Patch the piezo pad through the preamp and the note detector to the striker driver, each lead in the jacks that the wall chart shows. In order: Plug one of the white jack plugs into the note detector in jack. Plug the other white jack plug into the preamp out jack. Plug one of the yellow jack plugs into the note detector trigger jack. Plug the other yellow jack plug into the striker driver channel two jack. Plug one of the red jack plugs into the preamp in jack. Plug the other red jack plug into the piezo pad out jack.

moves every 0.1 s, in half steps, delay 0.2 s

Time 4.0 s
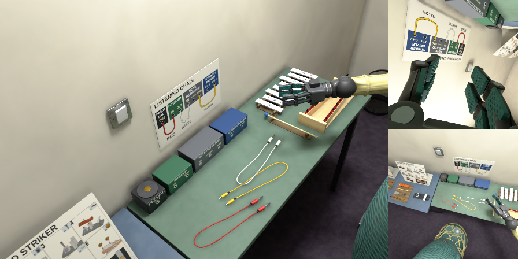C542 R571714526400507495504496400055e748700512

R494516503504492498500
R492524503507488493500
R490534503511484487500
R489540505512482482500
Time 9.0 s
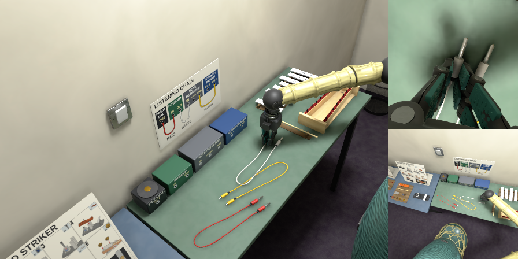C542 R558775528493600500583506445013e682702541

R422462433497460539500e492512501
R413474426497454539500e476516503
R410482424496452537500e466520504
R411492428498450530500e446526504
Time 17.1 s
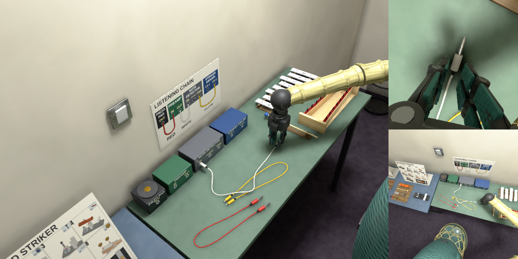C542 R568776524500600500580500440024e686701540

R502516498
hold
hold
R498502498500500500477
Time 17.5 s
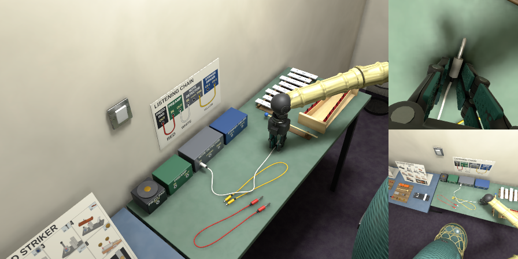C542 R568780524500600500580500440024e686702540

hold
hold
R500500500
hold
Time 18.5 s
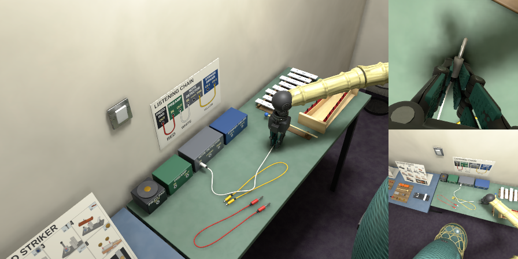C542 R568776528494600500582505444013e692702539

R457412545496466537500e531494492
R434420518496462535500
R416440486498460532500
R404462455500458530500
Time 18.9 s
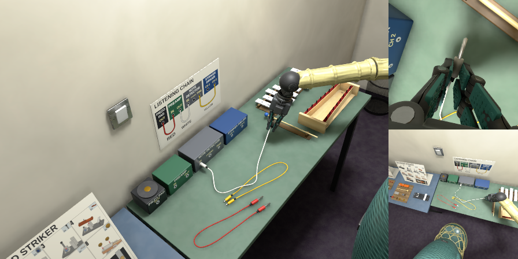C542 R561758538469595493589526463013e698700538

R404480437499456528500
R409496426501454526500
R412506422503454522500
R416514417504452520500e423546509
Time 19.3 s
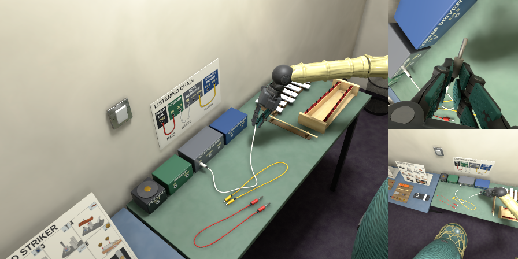C542 R541751528454586480589545492013e687700540

R417520415504452518500e418552508
R419530415506452517500e412540504
R420530417510452517500e405532501
R419530415512452517500e405536497
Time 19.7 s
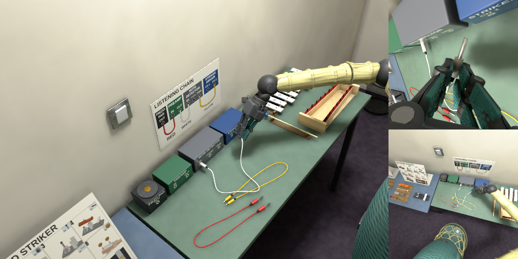C542 R524754511452580465578557524013e669708542

R422534417512454515500e405532493
R421538415509464511500e398530488
R422540417507478507500e399526484
R426540420502490504500e411522482
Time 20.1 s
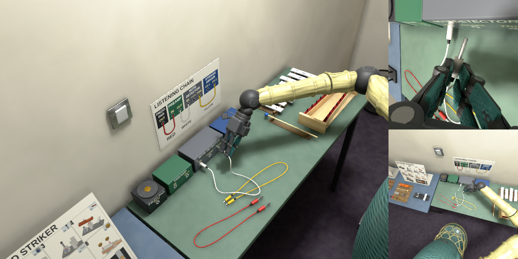C542 R507761493457578455558562553013e647715540

R431540426e415518480
R439538441e429518480
R452536451e446518482
R466528470e462514486
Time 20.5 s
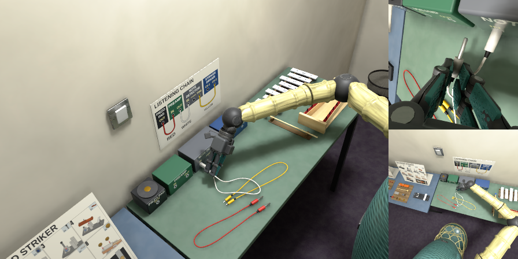C542 R489771475459578453552562558013e629720536

R480516482e475508491
R489508491e487504495
R496502496502500500500e496502498
R500500502e500498500
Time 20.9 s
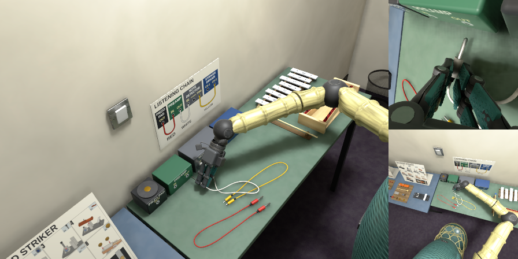C542 R484775470458578453552563558013e623722533

R502500502500500500500
hold
R500500500
R491496505
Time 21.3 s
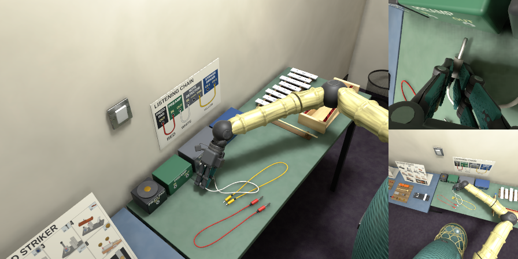C542 R484775470458578454552562558013e623722533

R483494510498500498500
R483496512
R485500512
R485500512
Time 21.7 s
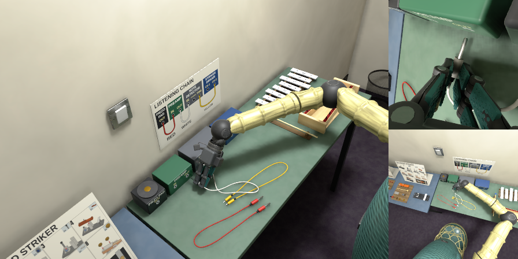C542 R482775472459578453553562558013e621721533

R484498514e489506495
R486500514e489508495
R487500512
R488500514
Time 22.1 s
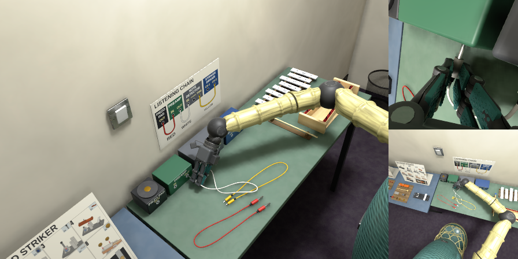C542 R479774474459578453553562558013e619722532

R488500514
R488500514
R486500516
R484500516
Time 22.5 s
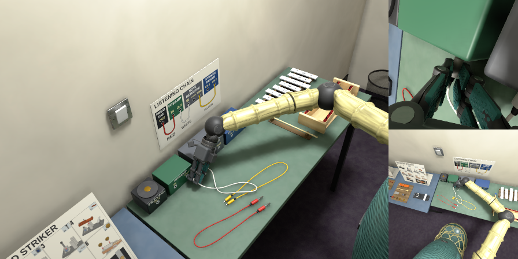C542 R477774476460578452553563558013e617722531

R488500514
R491500509
R491500509
hold
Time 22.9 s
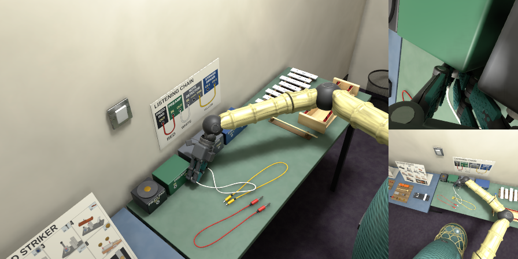C542 R475774478460578452552563558013e616722531

hold
R498500504
R502500500e510504503
R504500498
hold
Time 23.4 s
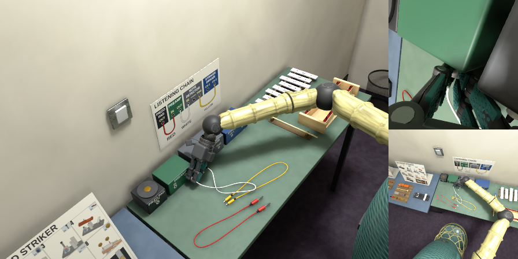C542 R475774478459578452552563558013e616722531

hold
R502500500500500500523
hold
R502498498
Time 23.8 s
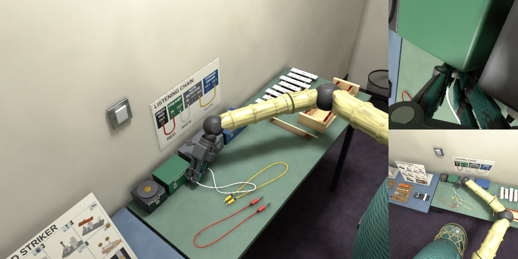C542 R475775478459578452552563558019e616723531

hold
R504494500
R512486503
R522480501504496504500
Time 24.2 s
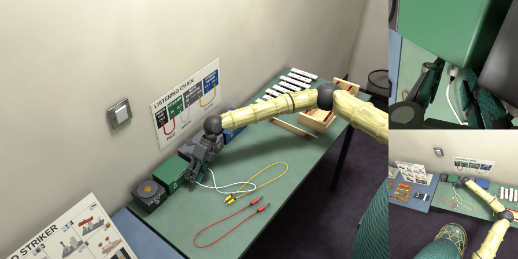C542 R476774478459578453552563558036e617722531

R526480499509488509500
R532482494516478516500e534496512
R535484488523470521500e534494512
R540486481529464525500e534492512
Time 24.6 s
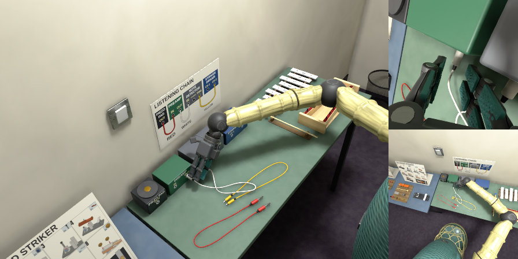C542 R481770477457578454543562566036e623720533

R539486473533462524500e529488511
R539490469535462520500e523482509
R536490467534460518500e515480506
R536494466536460514500e509478505
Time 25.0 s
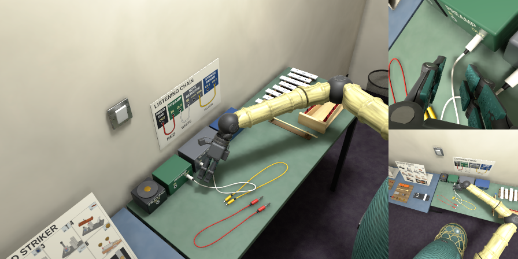C542 R490767472455580461511548587036e629717536

R534496466535462510500e498476502
R532498464537460506500e490470501
R530496462538460501500e480464498
R528500462538460496500e467462494
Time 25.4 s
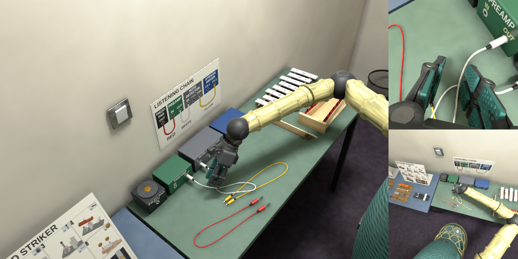C542 R498766465457585471480523595036e630712537

R528502460537460492500e459458491
R526506461534460484500e442456483
R522510465532460478500e431456476
R515514472529462472500
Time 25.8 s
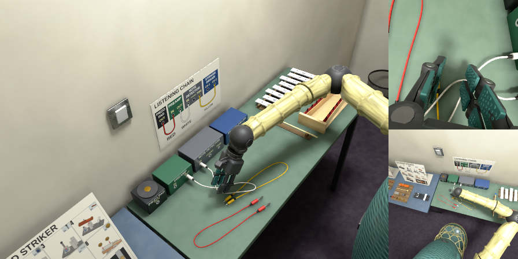C542 R505767456471595486448497586036e621703535

R508518479526464465500e415464464
R501518488520470465500e421476463
R497512494513480474500e442484471
R498506498506490483500e466490482
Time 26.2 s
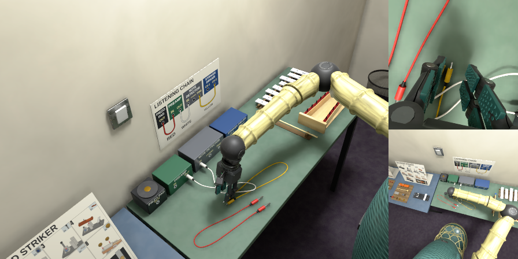C542 R506771452493600497429497571036e605696528

R500504496
hold
hold
hold
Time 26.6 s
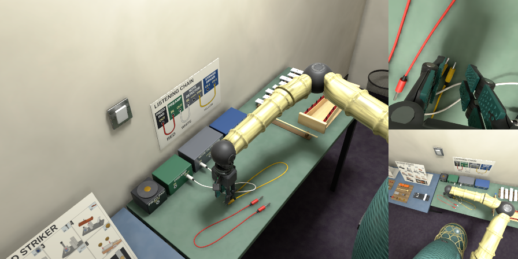C542 R506772452500600500426500567036e600695525

R491502489500504500477
R479506478500508500500
R468514472502510500500e465512480
R462522472502512502500e459520477
R469526477500508500500
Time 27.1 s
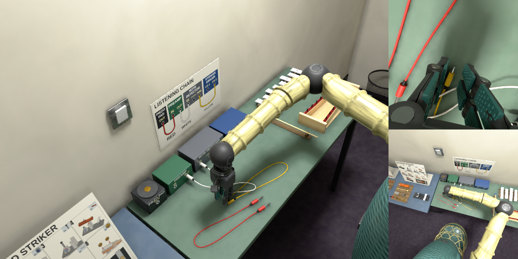C542 R503773449500600500429500570012e595696522

R478524484500504502500
R495526493500502500500
R502514504
R509508509
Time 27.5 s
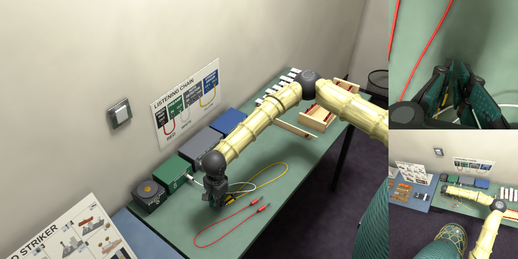C542 R497778445500600500433500574013e590699519

R511504509
R511500509e515506510
R511500509
hold
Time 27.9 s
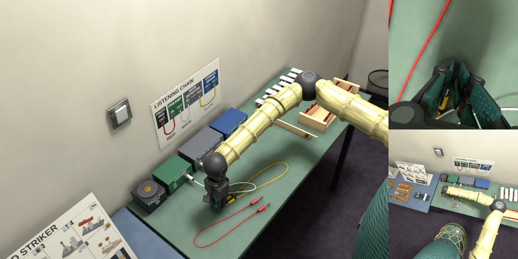C542 R499780446500600500433500574013e592699520

hold
R500500498500500500487
hold
hold
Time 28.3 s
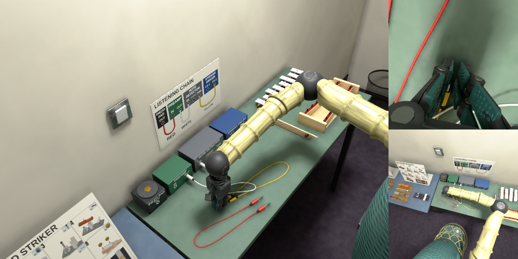C542 R500780447500600500433500574013e593700521

hold
R498498498
R489498495
R480498488
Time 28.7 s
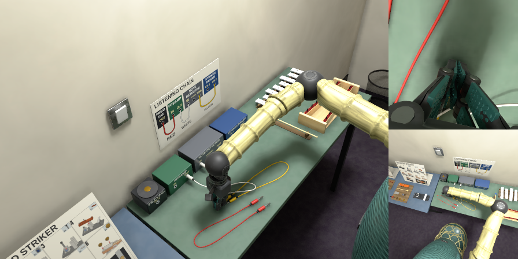C542 R500780447500600500433500574002e593700521

R467500480
R457500477e463504474
R455500475e460508472
R459500479e465504474
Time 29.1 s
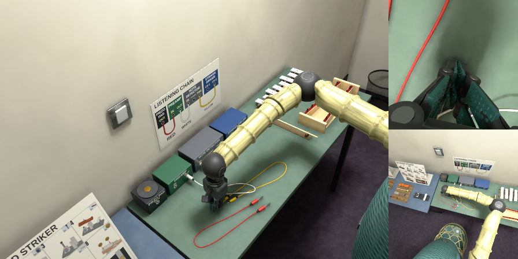C542 R495780444500600500433500574002e587700516

R470498483e474504483
R480500488500500502514
R491500495
R498500498
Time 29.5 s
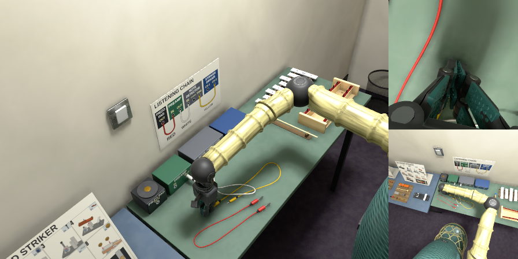C542 R487780440500600500433500574003e581701512

R500500498
R500498498500500500516
R506490503
R513480511
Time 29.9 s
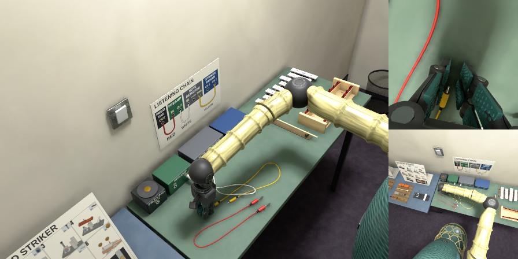C542 R486780440500600500433500574024e581701512

R523472521e524486519
R532470530e540486530
R538478534e540486530
R538486534e540490528
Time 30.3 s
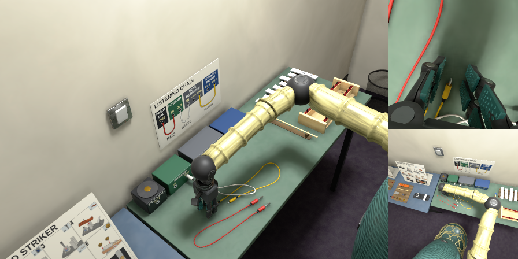C542 R490775443500600500433500574036e586697516

R527490525e531492521
R520502514e518502516
R509498507
hold
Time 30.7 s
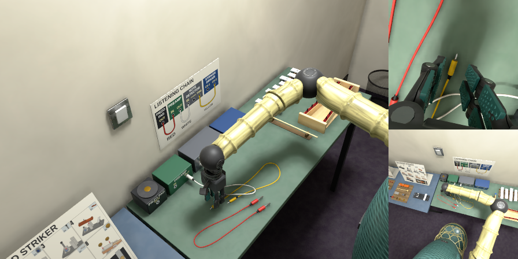C542 R497773449499600500433500574036e593696521

R500500500
hold
hold
hold
